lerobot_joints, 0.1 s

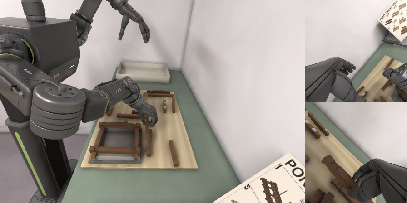R joints 84 34 -104 115 39 -67 83, 498 -47 98, 1 1 -100, 98 21 1, 13, tips 13 24 105, 18 51 105, 4 49 106, -11 49 102, -24 46 91. L joints 153 23 -112 114 108 -70 84, 411 18 428, 0 0 -100, -100 0 0, 81, tips 13 10 103, 18 -89 104, 3 -90 105, -11 -90 102, -24 -88 86. Torso joints 775. Base. Camera 557 -619 556, -7 85 -52, 99 13 8
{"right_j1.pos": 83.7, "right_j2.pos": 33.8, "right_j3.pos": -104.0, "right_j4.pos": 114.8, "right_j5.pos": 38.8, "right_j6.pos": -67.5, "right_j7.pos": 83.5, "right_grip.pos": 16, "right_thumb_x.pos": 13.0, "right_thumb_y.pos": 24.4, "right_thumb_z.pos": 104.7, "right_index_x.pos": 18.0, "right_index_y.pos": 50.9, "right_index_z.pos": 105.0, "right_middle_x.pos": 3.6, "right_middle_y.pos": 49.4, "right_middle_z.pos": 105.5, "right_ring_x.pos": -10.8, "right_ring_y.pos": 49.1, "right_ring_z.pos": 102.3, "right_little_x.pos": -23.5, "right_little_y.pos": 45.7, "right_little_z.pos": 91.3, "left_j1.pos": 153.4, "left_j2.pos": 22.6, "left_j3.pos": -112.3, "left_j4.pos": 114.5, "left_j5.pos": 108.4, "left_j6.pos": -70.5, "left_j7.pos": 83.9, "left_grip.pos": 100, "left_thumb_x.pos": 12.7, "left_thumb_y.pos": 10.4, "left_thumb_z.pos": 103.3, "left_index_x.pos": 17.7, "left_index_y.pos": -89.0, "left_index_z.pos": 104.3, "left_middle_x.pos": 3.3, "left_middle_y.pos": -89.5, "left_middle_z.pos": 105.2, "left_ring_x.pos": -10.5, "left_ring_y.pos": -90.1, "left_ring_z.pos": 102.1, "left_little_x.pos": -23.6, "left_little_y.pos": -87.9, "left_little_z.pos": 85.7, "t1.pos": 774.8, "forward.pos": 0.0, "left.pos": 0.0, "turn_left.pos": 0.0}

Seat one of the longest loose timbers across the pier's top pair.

{"right_j1.pos": 84.4, "right_j2.pos": 44.6, "right_j3.pos": -105.8, "right_j4.pos": 125.9, "right_j5.pos": 36.7, "right_j6.pos": -67.2, "right_j7.pos": 82.3, "right_grip.pos": 0, "right_thumb_x.pos": 12.6, "right_thumb_y.pos": 28.5, "right_thumb_z.pos": 103.8, "right_index_x.pos": 18.0, "right_index_y.pos": 49.7, "right_index_z.pos": 104.6, "right_middle_x.pos": 3.8, "right_middle_y.pos": 48.1, "right_middle_z.pos": 105.1, "right_ring_x.pos": -10.8, "right_ring_y.pos": 49.1, "right_ring_z.pos": 102.3, "right_little_x.pos": -23.4, "right_little_y.pos": 45.6, "right_little_z.pos": 91.2, "left_j1.pos": 153.4, "left_j2.pos": 22.6, "left_j3.pos": -112.3, "left_j4.pos": 114.4, "left_j5.pos": 108.4, "left_j6.pos": -70.5, "left_j7.pos": 83.9, "left_grip.pos": 100, "left_thumb_x.pos": 12.7, "left_thumb_y.pos": 10.4, "left_thumb_z.pos": 103.3, "left_index_x.pos": 17.7, "left_index_y.pos": -89.0, "left_index_z.pos": 104.3, "left_middle_x.pos": 3.3, "left_middle_y.pos": -89.5, "left_middle_z.pos": 105.2, "left_ring_x.pos": -10.5, "left_ring_y.pos": -90.1, "left_ring_z.pos": 102.1, "left_little_x.pos": -23.6, "left_little_y.pos": -87.9, "left_little_z.pos": 85.7, "t1.pos": 774.6, "forward.pos": -0.1, "left.pos": 0.0, "turn_left.pos": 0.0}
